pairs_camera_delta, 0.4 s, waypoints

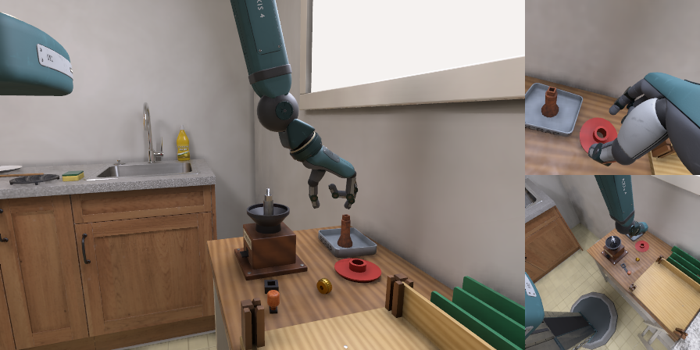R 150 60 654, 4 88 47, 99 1 -10, 33, tips 15 14 124, 16 80 125, 6 44 74. Base. Camera 1189, -1 -98 -19

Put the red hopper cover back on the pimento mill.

position x=+51 y=+100 z=+2 rotation rx=-1.2 ry=+1.5 rz=+0.4 grip=-1 thumb thumb_x=+0 thumb_y=+0 thumb_z=+0 index index_x=+0 index_y=+0 index_z=+0 middle middle_x=+0 middle_y=+0 middle_z=-1 | base forward=+0 left=+0 turn_left=+0.0
